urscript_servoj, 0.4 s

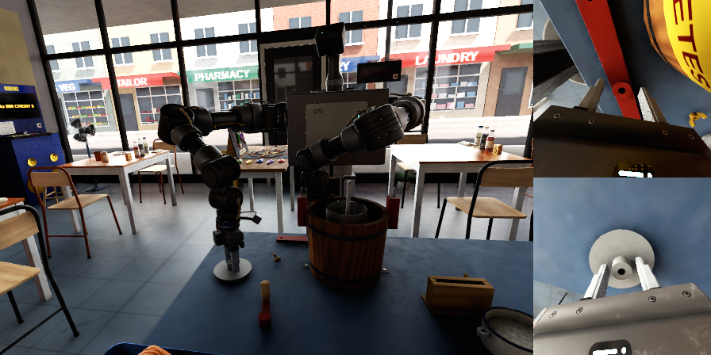R joints 95 42 -126 108 -58 -6 -153, 466 -324 28, 0 0 -100, 80 59 0, 47. L joints 89 -23 -116 109 -66 -9 -80, 269 -76 26, 0 1 -100, 86 -51 0, 60. Torso joints 695. Base. Camera 1150 -84 482, -95 -17 -26, -16 99 -5
servoj([1.6595, 0.7344, -2.1923, 1.8889, -1.0160, -0.1018, -2.6730]) # right
rq_move(146) # right
servoj([1.5471, -0.4089, -2.0291, 1.9111, -1.1552, -0.1628, -1.3913]) # left
rq_move(115) # left
set_torso([0.695])
set_base([0.000, 0.000, 0.0000])

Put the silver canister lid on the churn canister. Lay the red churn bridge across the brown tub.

servoj([1.6558, 0.7331, -2.1927, 1.8858, -1.0155, -0.1014, -2.6764]) # right
rq_move(255) # right
servoj([1.5448, -0.4095, -2.0308, 1.9064, -1.1541, -0.1640, -1.3951]) # left
rq_move(254) # left
set_base([0.000, 0.000, -0.0002])
